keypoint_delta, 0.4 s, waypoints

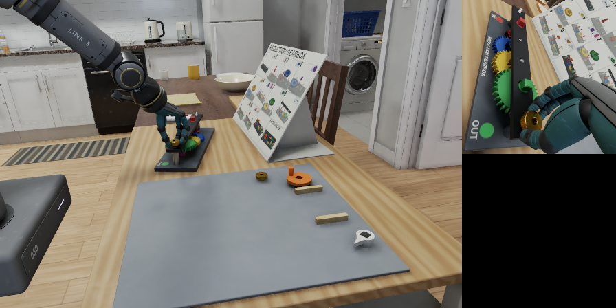R -155 284 776, 0 100 0, 68 0 74, 20, tips 13 23 104, 21 55 105, 6 55 105. Base. Camera 363, -2 39 92, 100 4 0

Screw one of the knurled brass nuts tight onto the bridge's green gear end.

R499499502504500519498500481t503518494i498489497m500491497 B500499500
